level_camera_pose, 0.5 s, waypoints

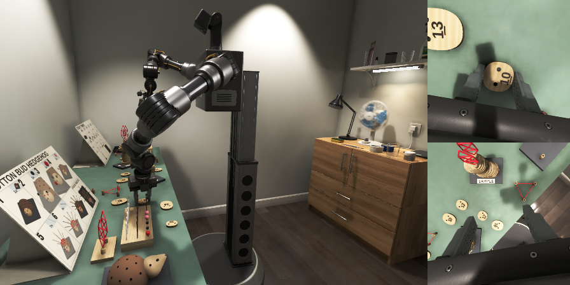R -434 158 1399, -24 97 9, 34 0 94, 72. L -309 466 901, -12 97 21, 87 0 49, 43. Base. Camera 480, 0 22 98, 100 -2 0
R391540600476597509534500594072 L423617475488597521587500549043 B500500500

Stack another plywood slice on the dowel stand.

L418593497499597524600500502033
